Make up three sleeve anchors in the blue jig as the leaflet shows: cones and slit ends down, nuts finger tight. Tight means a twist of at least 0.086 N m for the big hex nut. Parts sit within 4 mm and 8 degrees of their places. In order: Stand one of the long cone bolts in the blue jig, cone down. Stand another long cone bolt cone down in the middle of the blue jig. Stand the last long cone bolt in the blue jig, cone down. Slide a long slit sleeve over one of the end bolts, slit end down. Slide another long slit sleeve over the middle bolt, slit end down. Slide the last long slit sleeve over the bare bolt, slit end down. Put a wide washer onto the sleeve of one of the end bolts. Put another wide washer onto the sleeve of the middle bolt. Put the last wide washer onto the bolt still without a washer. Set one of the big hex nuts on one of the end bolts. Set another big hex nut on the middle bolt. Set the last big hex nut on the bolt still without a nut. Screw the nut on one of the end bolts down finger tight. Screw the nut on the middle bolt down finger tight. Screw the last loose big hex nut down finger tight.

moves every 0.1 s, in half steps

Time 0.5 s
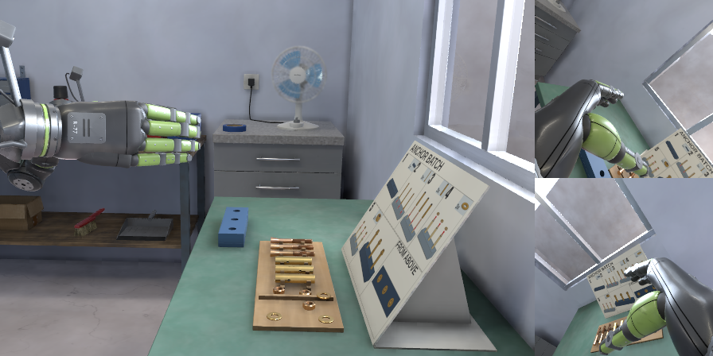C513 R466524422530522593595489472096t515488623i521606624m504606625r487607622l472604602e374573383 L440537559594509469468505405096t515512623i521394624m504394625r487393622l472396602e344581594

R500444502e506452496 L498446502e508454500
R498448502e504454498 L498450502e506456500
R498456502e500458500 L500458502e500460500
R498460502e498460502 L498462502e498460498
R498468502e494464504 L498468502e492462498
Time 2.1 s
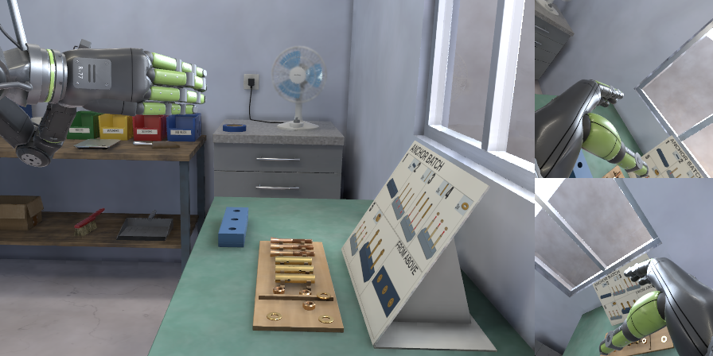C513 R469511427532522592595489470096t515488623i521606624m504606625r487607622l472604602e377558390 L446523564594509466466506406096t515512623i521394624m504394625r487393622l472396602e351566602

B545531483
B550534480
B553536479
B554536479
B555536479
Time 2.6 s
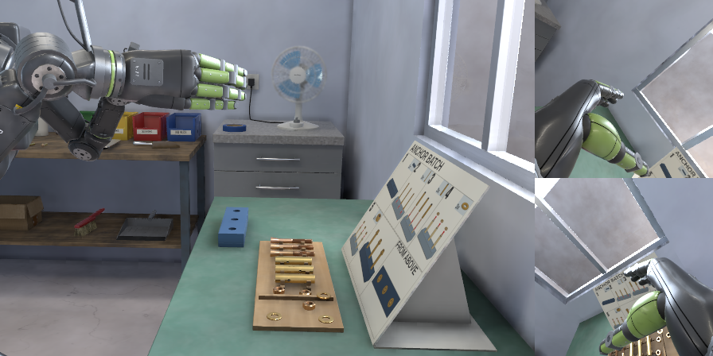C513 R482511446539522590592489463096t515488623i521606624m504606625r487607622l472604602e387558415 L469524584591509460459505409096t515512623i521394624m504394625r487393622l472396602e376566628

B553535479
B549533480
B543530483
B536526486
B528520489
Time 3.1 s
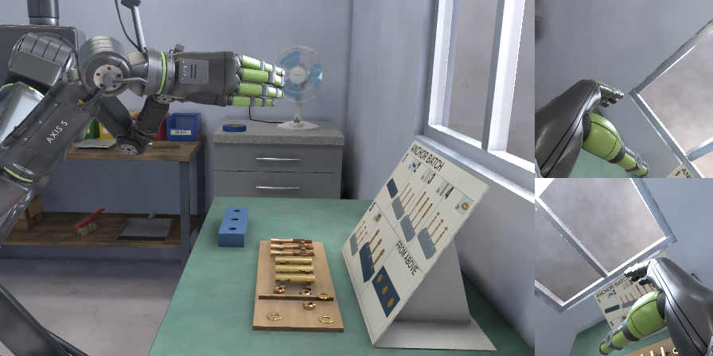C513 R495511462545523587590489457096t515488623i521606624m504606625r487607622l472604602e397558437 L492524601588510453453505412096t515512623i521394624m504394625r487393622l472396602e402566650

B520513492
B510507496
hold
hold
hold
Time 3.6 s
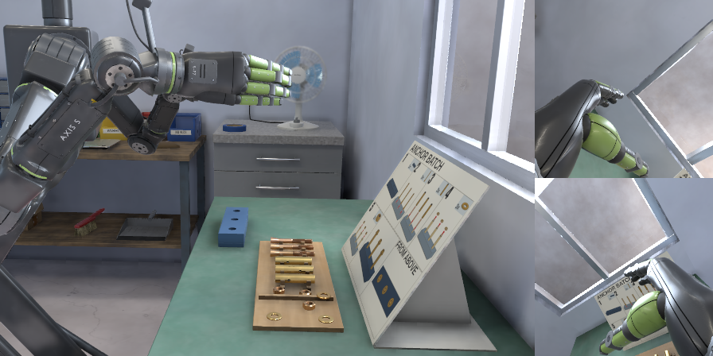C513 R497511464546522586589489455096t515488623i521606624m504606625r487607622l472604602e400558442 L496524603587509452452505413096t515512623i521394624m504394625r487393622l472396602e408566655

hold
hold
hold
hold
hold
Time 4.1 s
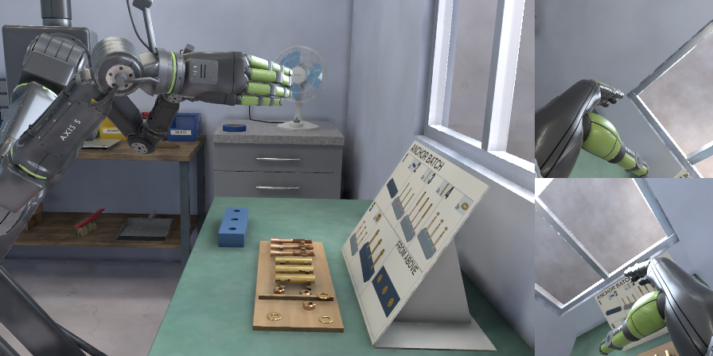C513 R498511465546522586589489456096t515488623i521606624m504606625r487607622l472604602e400558442 L497524603587510452452505413096t515512623i521394624m504394625r487393622l472396602e408566655

hold
hold
Ri501500500r500489501l500498501
Ri502500500m501500500r500458494l502476507
Ri502500500m502500500r502437467l506446496
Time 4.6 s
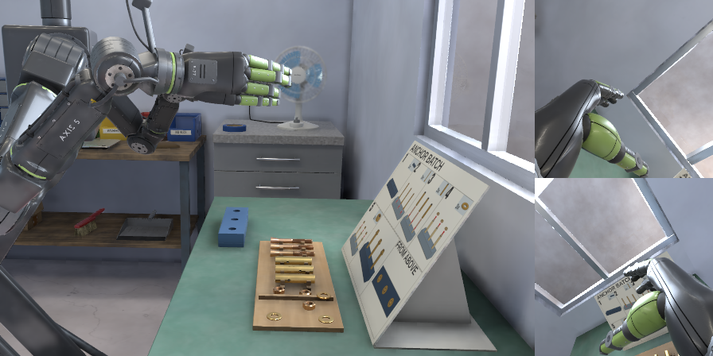C513 R498511464546522586589489455096t515488623i523605624m505606625r487574619l473587608e400558442 L497524603587509452452505413096t515512623i521394624m504394625r487393622l472396602e408566655

Rm502500500r503452448l507440467
Rl505464455
Rl501491467
Rl500501486
Rt500501500i500499500m500499500r500500495l500501495
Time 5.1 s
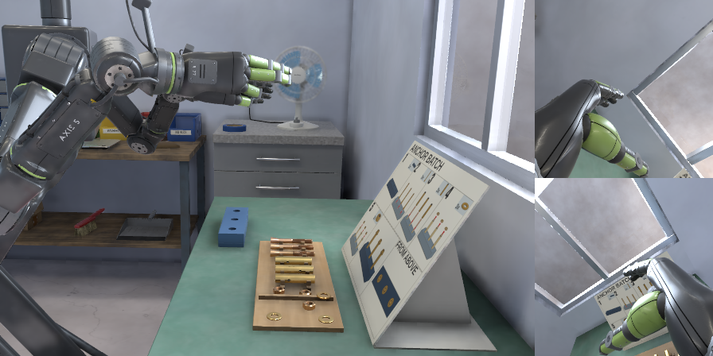C513 R498511464546522586589489455096t515488623i523605624m506606625r490540570l479538562e400558442 L497524603587510452452505413096t515512623i521394624m504394625r487393622l472396602e408566655

R502508514496496498500t500512501i500485501m500488500l500501497
R507524532492490496500
R514542550486484492500t500514501i501488500m500488500
R520556565482478489500t500512500i501489500m500488500
R522564573478474489500t500513500i500488500m500488500
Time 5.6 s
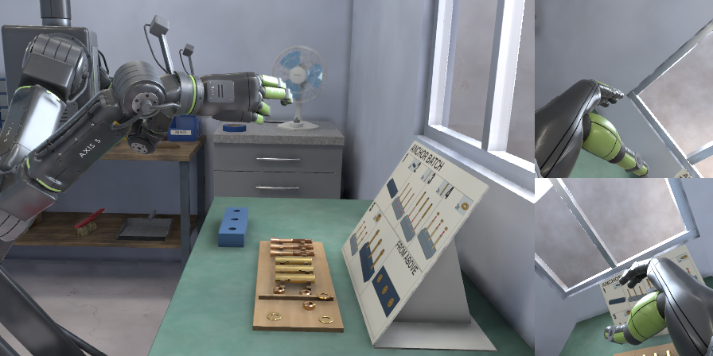C513 R501521476535530589593478470064t515507624i524584625m506587625r490540566l478539560e401561445 L497524603587510452452505413096t515512623i521394624m504394625r487393622l472396602e408566655

R522566575478474489500t500513500i500488500m500488500
R522566575478474489500t500511500i500488500m500488500
R522566575478474489500t500510500i500488500m500488500
R520562571476474489500t500509500i500495500m500488500
R518556563476474489500t500509500i500495500m500495500
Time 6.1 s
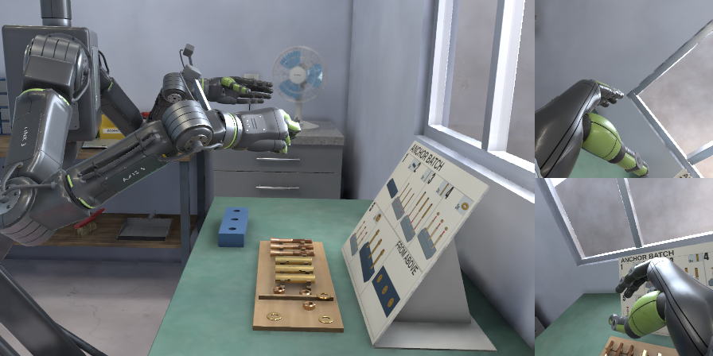C513 R507540496517547587594465501030t515524625i524569625m506568626r490540566l478539560e409564448 L497524603587510452452505413096t515512623i521394624m504394625r487393622l472396602e408566655

R516550556478474487500t500503500m500495500
R514546550478474487500i500499500m500499500
R511542548478474489500t500507498i499496499m500494498r500500499l501500499
R509540544476474489500t500502500i500499500m500499500r500501500l501500500
R509538542476474489500t500507498i500496499m500497499r500500499l500500499
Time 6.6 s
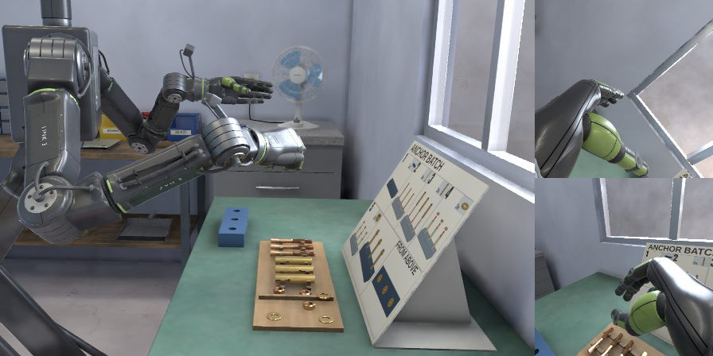C513 R510553508502563577585458532019t515530624i524564625m506564625r490540566l479539559e420564450 L497524603587510452452505413096t515512623i521394624m504394625r487393622l472396602e408566655

R509536538478474487500t500498501i500501501m500502501r500500501l500500501
R507536536478472487500i500501500
R507534536476472489500t500497501
R507534536476474489500
R507534536478474487500
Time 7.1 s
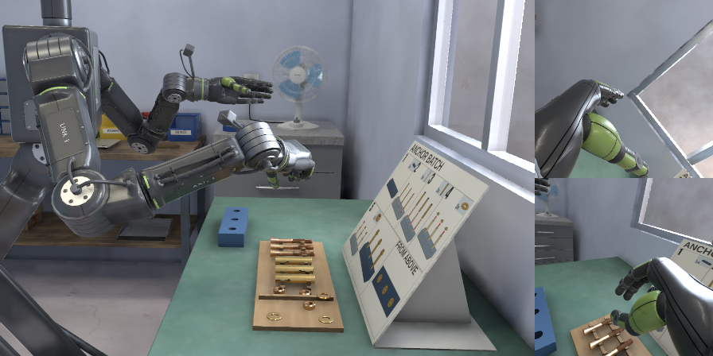C513 R513564517492579561568460561022t515528624i524565625m506565625r490540567l479539560e431562453 L497524603587510452452505413096t515512623i521394624m504394625r487393622l472396602e408566655

R507534536478474487500
R507534536478474489500
R505534536478474489500
R505534536478474487500
R505534536478474487500
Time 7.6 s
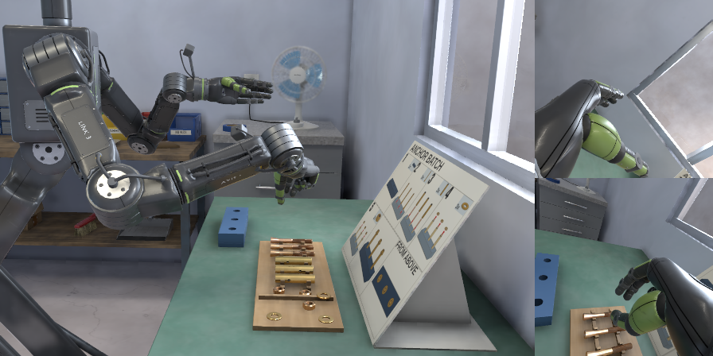C513 R515575526490591541546468583022t515528624i524565625m506565625r490540567l479539560e442561460 L497524603587510452452505413096t515512623i521394624m504394625r487393622l472396602e408566655

R505534536478472487500
R505534536476472489500
R505534536476474489500
R505536536478474487500
R503536536478474487500
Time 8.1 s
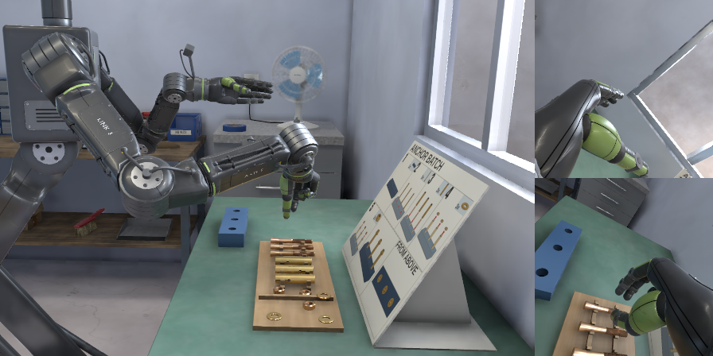C513 R518585534493598517520485597022t515528624i524565625m506565625r490540567l479539560e452559469 L497524603587510452452505413096t515512623i521394624m504394625r487393622l472396602e408566655

R503532534480474489500
R503530530482476489500
R503526526484482490500
R501520522486486492500
R500510514492490494500
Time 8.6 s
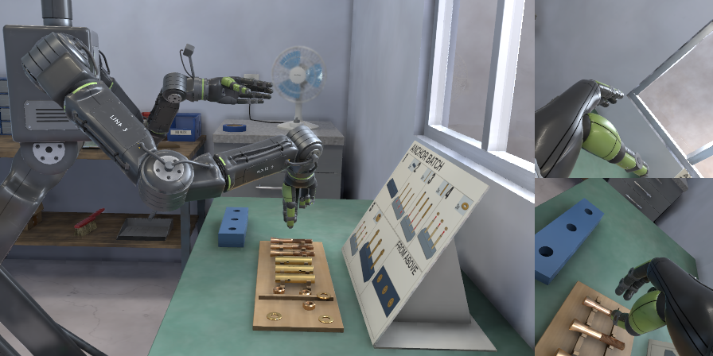C513 R519593541499600501502499600022t515528624i524565625m506565625r490540567l479539560e458558477 L497524603587510452452505413096t515512623i521394624m504394625r487393622l472396602e408566655

R498504506
hold
R498498500500500500500
hold
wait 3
R496496500
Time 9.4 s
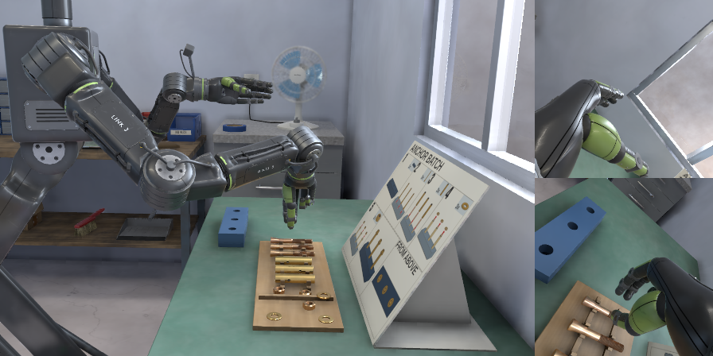C513 R519593541500600500501500600022t515528624i524565625m506565625r490540567l479539560e459558478 L497524603587510452452505413096t515512623i521394624m504394625r487393622l472396602e408566655

hold
R496496500
hold
hold
R504516494
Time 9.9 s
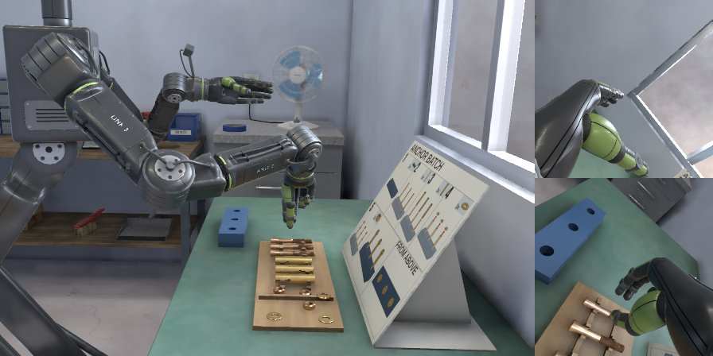C513 R519593541500600500501500600022t515528624i524565625m506565625r490540567l479539560e459558478 L497524603587509452452505413096t515512623i521394624m504394625r487393622l472396602e408566655

R506534490498498500500
R504540492
R502534496
R498526498
R496518500
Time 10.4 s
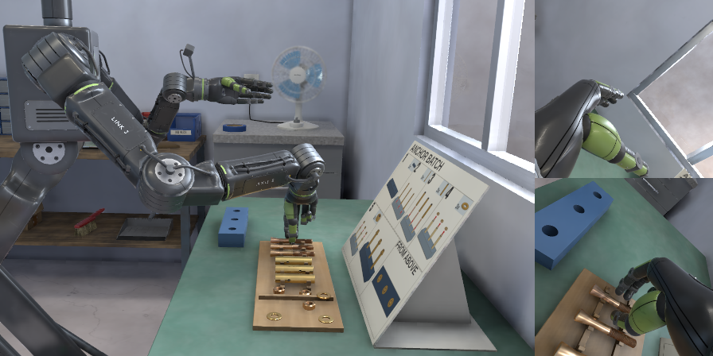C513 R520603539500600500500500600022t515528624i524565625m506565625r490540567l479539560e458560480 L497524603587510452452505413096t515512623i521394624m504394625r487393622l472396602e408566655

R498516500
R498512500
R498506500
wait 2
R498498498
R498492498
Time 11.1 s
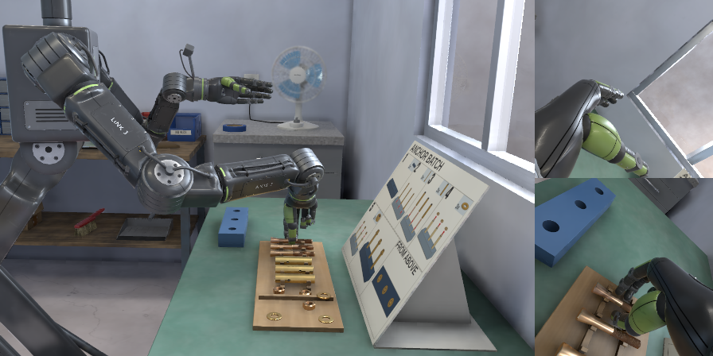C513 R520605539500600499500501600022t515528624i524565625m506565625r490540567l479539560e458560480 L497524603587509452452505413096t515512623i521394624m504394625r487393622l472396602e408566655

hold
R498492500
hold
hold
Rt500506500i500496500m500495500
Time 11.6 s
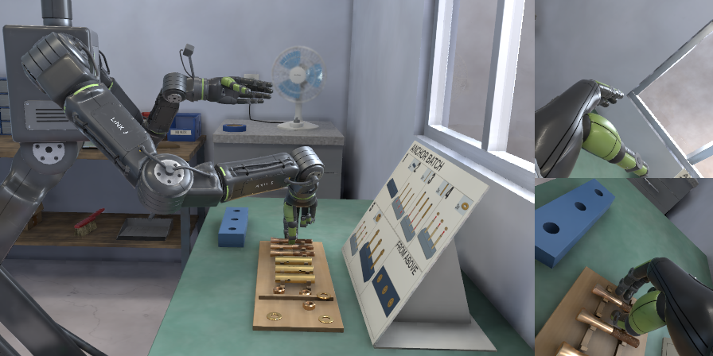C513 R520604539500600500500500600021t515529624i524565625m506565626r490540567l479539560e458560480 L497524603587509452452505413096t515512623i521394624m504394625r487393622l472396602e408566655

hold
Rt500505500i500496500m500494500
Rt500505500i500496500m500494500
Rt500504500i500496500m500494500
R498498500t500505500i500495500m500500499
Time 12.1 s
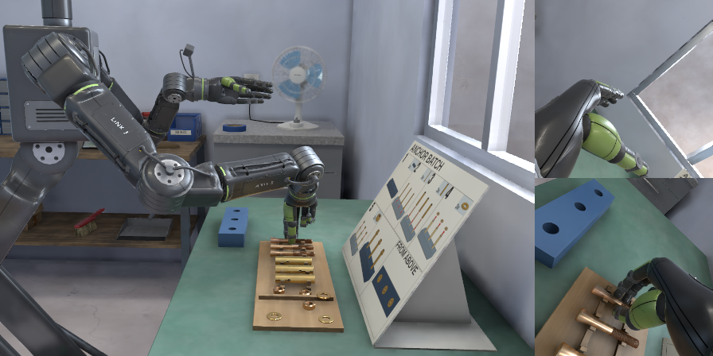C513 R520604539500600500500500600008t515535625i524559626m506558627r490540567l479539560e458560480 L497524604587509452452505413096t515512623i521394624m504394625r487393622l472396602e408566655

Rt500505498i499498499m500496498r500500499l500500499
Rt501513495i499495498m500492496r500500497l500500497
Rt502520492i498492496m499489495
Rt502521491i498491496m499488494r500500497l501500497
Rt502520492i498490497r500500497
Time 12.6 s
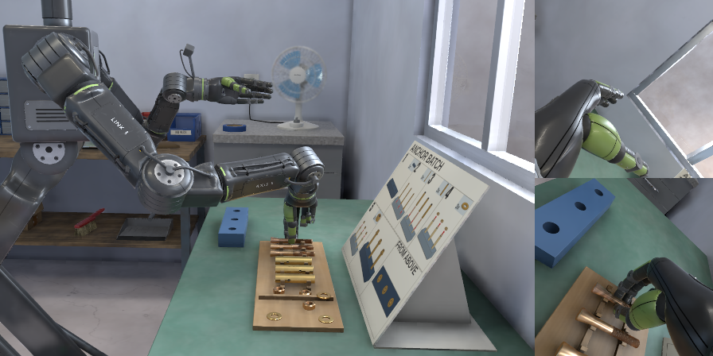C513 R520604539500600500500500600006t515537624i523559625m506558625r490540563l479539557e458560480 L497524604587510452452505413096t515512623i521394624m504394625r487393622l472396602e408566655

Rr500500497l501501498
Rr500500497l500500498
Ri499490496m499488495r500500497l500500498
hold
Rr500501497l500501498
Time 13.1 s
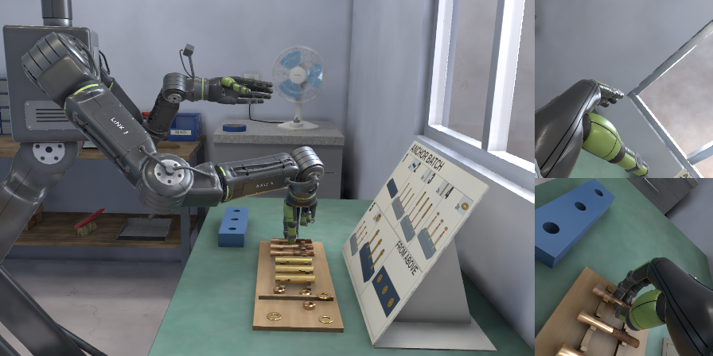C513 R520604539500600500500500600006t515537624i524558625m506558626r491540559l479540554e458560480 L497524603587509452452505413096t515512623i521394624m504394625r487393622l472396602e408566655

hold
hold
Rr499501499l500501499
R498492500
R498486500
R498482500r500502499l500500499
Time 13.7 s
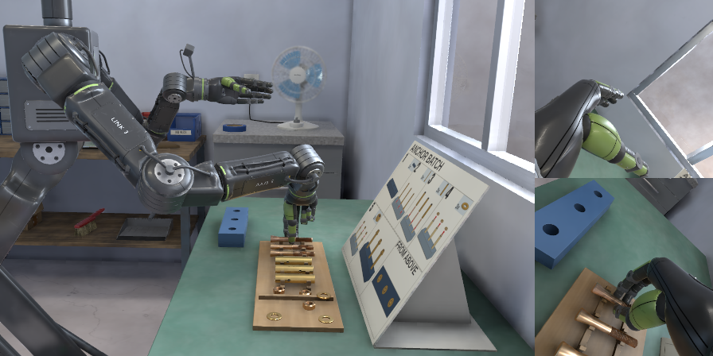C513 R520602539500600499500501600006t515537624i524558625m506558626r490542556l478542552e458560480 L497524603587510452452505413096t515512623i521394624m504394625r487393622l472396602e408566655

R498480500
R498470500
R498460502
R498458502
R500464500
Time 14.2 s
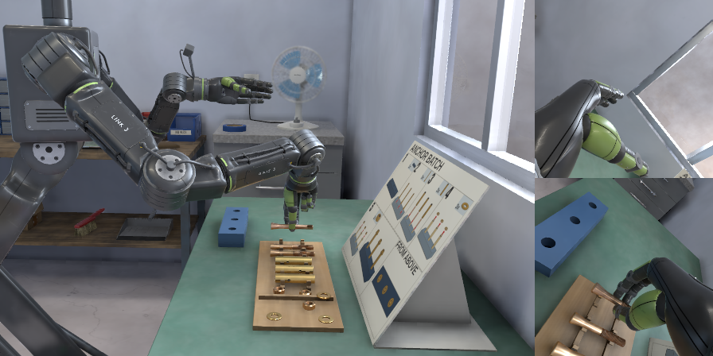C513 R520594539500600499500501600006t515537624i524558625m506558626r490543556l478541551e459558478 L497524603587509452452505413096t515512623i521394624m504394625r487393622l472396602e408566655

R498478500
hold
hold
R498498500
R498496502500500498500
R492494508502500492500
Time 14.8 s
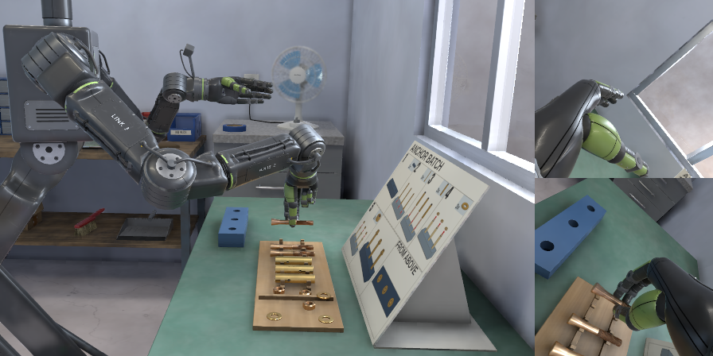C513 R520593539501600500500500600006t515537624i524558625m506558626r490543556l478541551e459557478 L497524603587510452452505413096t515512623i521394624m504394625r487393622l472396602e408566655

R484492512501498482500
R479490519501498474500
R475488523503496468500
R471488525503496466500
R471488527503496466500
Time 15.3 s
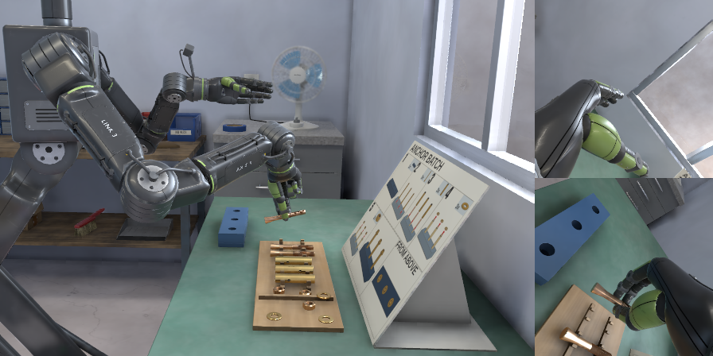C513 R515590545528596502497499600005t515537624i524558625m506558626r490543556l478541551e452561472 L497524603587509452452505413096t515512623i521394624m504394625r487393622l472396602e408566655

R471488529503496466500
R471488529503496464500
R471490527503496464500
R471490527503496464500
R471490529503496464500
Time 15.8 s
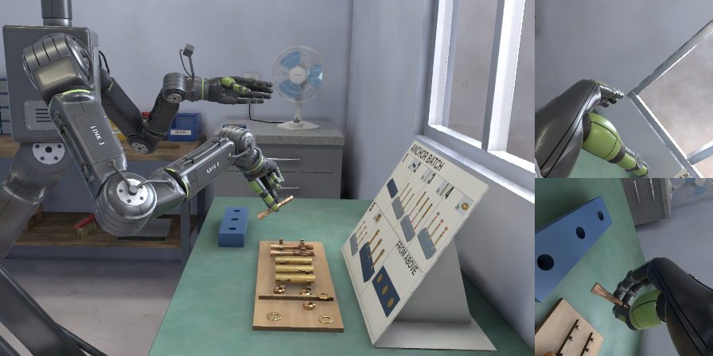C513 R509587553558581506493498600005t515537624i524558625m506557626r490543556l478541551e443567468 L497524603587509452452505413096t515512623i521394624m504394625r487393622l472396602e408566655

R471490529503496464500
R469490531503496466500
R467492533503496466500
R467492533501496464500
R467492535501496464500
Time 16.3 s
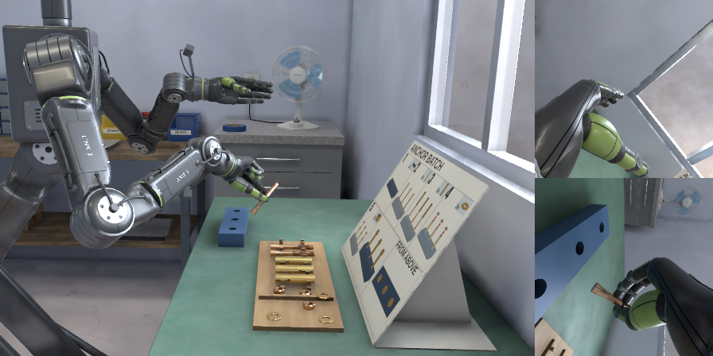C513 R502585562581558510488499599005t515537624i524558625m506557626r490543556l478541551e432574470 L497524604587509452452505413096t515512623i521394624m504394625r487393622l472396602e408566655

R465492537503496464500
R463492539503496464500
R461492543503498464500
R459492547503496464500
R455494549503496464500
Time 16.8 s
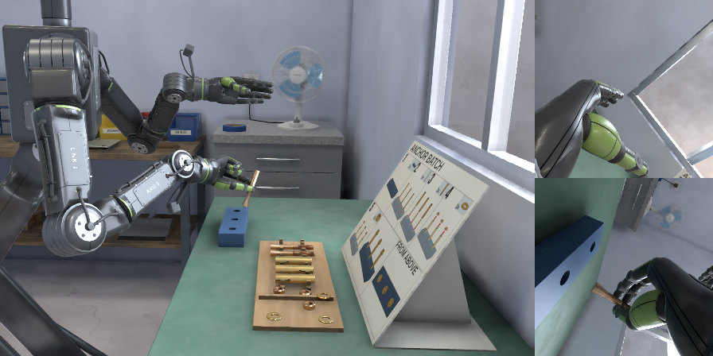C513 R493582573595528515485500599005t515537624i524558625m506557626r490543556l478541551e416582478 L497524604587509452452505413096t515512623i521394624m504394625r487393622l472396602e408566655

R454496551503496464500
R456500551503496466500
R461504545501498468500
R473516529501498478500
R486526512502498490500
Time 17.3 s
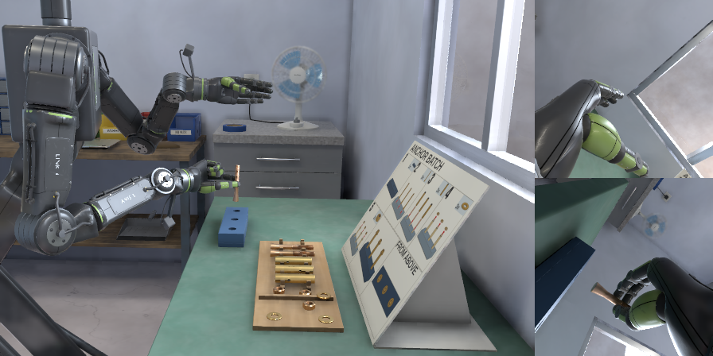C513 R484583585598503517483503598005t515537624i524558625m506557626r490543556l478541551e397587491 L496524604587509452452505413096t515512623i521394624m504394625r487393622l472396602e408566655

R496520502
R498506500
hold
hold
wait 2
R500496496
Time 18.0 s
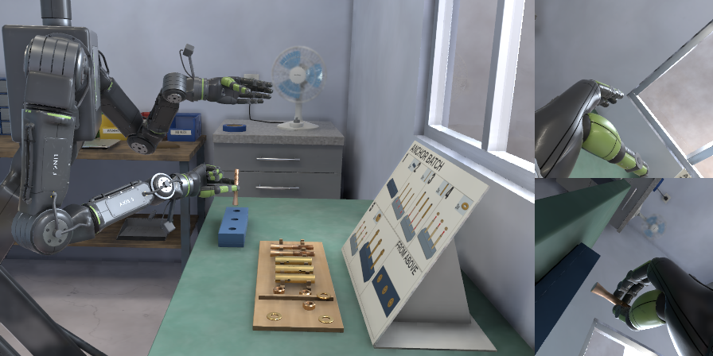C513 R484585585598502517483502598005t515537624i524558625m506557626r490543556l478541551e395587492 L497524604587509452452505413096t515512623i521394624m504394625r487393622l472396602e408566655

hold
R500498498
hold
Rt501520492i497489496m500489495
R500498498
R500504498
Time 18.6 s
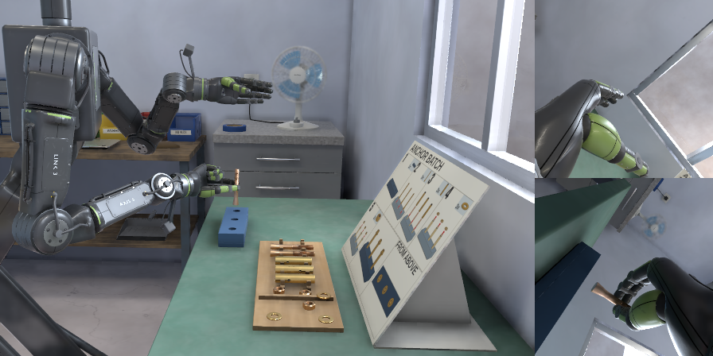C513 R484585585598502517482502598005t515537624i523558625m507557626r490543556l478541551e396587492 L497524604587509452452505413096t515512623i521394624m504394625r487393622l472396602e408566655

R500510498
R498510498
R498508498
hold
hold
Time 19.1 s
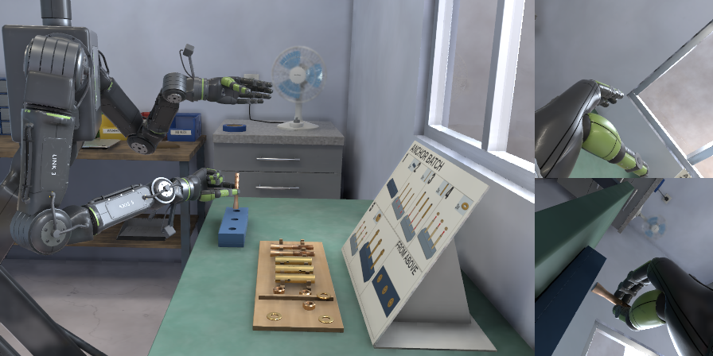C513 R484588585598502517482503598005t515537624i523558625m507557626r490543556l478541551e395587492 L497524604587509452452505413096t515512623i521394624m504394625r487393622l472396602e408566655

hold
R500500500
R502504502
R502506500
R500506500
R498506500
